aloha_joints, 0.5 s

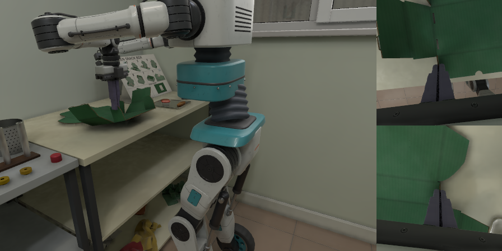R joints 82 -1 -96 33 89 -79 34, 613 -65 838, 1 -1 -100, 2 -100 1, 2. L joints 81 39 -89 113 80 -88 75, 407 139 888, 2 0 -100, 2 -100 0, 2. Torso joints 374. Base. Camera -336 837 1143, 47 -82 -33, -87 -50 -1
[1.415, 0.685, -1.561, 1.973, 1.405, -1.530, 1.310, 0.01, 1.423, -0.021, -1.680, 0.579, 1.562, -1.384, 0.595, 0.01, 0.374, 0.000, 0.000, 0.000]

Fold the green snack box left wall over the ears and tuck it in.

[1.349, 0.633, -1.591, 1.911, 1.387, -1.498, 1.295, 0.00, 1.502, 0.285, -1.803, 1.284, 1.340, -1.180, 1.078, 0.00, 0.375, 0.000, 0.000, -0.001]
